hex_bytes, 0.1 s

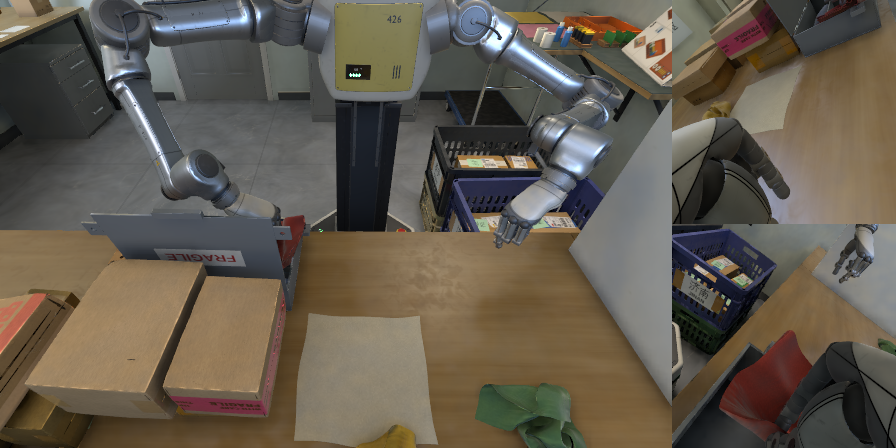R -172 605 582, 0 100 0, 100 0 -5, 0, tips 17 44 133, 18 60 134, 7 48 68, -11 46 60. L 384 569 545, 0 100 0, 83 0 56, 18, tips 15 -27 134, 16 -75 136, 7 -47 80, -11 -44 72. Base. Camera 682, -1 69 72, 100 1 0

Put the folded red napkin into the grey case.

7FF7D3858800800800FFF800800800800800800800800800800800800800800800800800800D2F800800800800800800800800800800800800800800800
